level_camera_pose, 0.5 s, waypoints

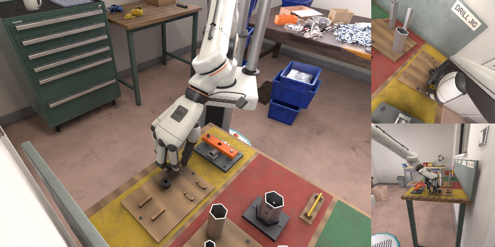R -6 523 442, -1 100 -2, -69 -2 -72, 11, tips 22 48 177, 34 78 178, 9 83 178, -14 57 93, -30 56 84. Base. Camera 556, 2 64 77, 100 -2 0
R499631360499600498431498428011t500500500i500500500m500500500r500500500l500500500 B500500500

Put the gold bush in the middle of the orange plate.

R499624361499600498431498428000t501507498i500497499m500497498r500501492l502501493
